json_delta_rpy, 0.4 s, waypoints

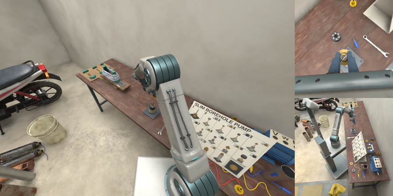R 597 132 216, 11 -50 -86, -98 -21 0, 16. Base. Camera 3 156 793, 68 4 -73, 6 -100 0

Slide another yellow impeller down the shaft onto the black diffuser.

{"arm": {"position": {"x": -18.8, "y": 18.0, "z": -3.8}, "rotation": {"roll": 0.0, "pitch": 0.2, "yaw": -0.1}, "grip": 0.00}}
